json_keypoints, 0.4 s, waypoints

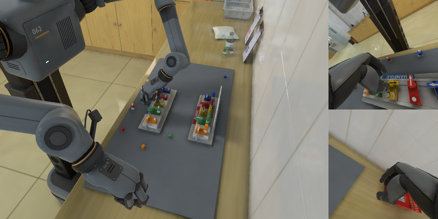R 611 -352 250, 1 1 -100, 100 3 1, 28, tips 17 24 123, 25 68 125, 6 69 124, -13 40 67. L 425 143 75, 3 3 -100, 79 61 4, 29, tips 15 -23 124, 26 -69 125, 6 -69 124, -13 -40 67. Base. Camera 787 -545 755, -29 66 -69, 92 40 0
{"right": {"points": [609.9, -353.0, 370.3, 587.1, -352.9, 250.1, 634.6, -351.4, 250.5], "thumb": [16.7, 24.5, 123.3], "index": [25.5, 68.4, 125.1], "middle": [5.6, 68.7, 124.5], "ring": [-13.1, 40.2, 66.5]}, "left": {"points": [421.8, 139.5, 195.2, 444.4, 158.2, 76.3, 405.5, 128.0, 74.3], "thumb": [14.6, -23.3, 123.9], "index": [25.6, -69.4, 124.6], "middle": [5.6, -68.9, 124.5], "ring": [-13.1, -40.3, 66.9]}, "base": [0.0, 0.0, 0.000]}

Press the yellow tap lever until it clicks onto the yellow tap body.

{"right": {"points": [610.7, -353.5, 370.8, 587.5, -353.1, 250.7, 635.1, -351.0, 251.0], "thumb": [16.6, 24.5, 123.2], "index": [25.4, 68.5, 125.0], "middle": [5.6, 68.8, 124.4], "ring": [-13.3, 39.8, 66.3]}, "left": {"points": [422.4, 140.7, 194.7, 443.6, 157.5, 75.4, 405.4, 128.0, 74.2], "thumb": [16.5, -24.8, 123.5], "index": [25.5, -69.3, 124.6], "middle": [5.6, -69.3, 124.5], "ring": [-13.3, -40.2, 66.2]}, "base": [0.2, 0.0, -0.001]}
